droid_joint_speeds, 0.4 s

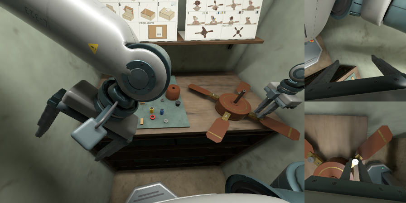R joints 72 99 -77 107 -89 85 113, 376 -658 73, 0 0 -100, -96 26 0, 23. L joints 130 4 -96 136 -40 102 -79, 276 147 290, 2 71 -70, 30 67 68, 128. Torso joints 712. Base. Camera 132 -19 557, 67 -13 -73, -19 -98 0

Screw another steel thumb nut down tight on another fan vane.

[0.00, 0.00, 0.00, -0.01, 0.00, 0.00, -0.02, 0.70, 0.00, 0.00, 0.00, 0.00, 0.00, 0.00, 0.00, 0.00, 0.000, 0.000, 0.000, 0.000]
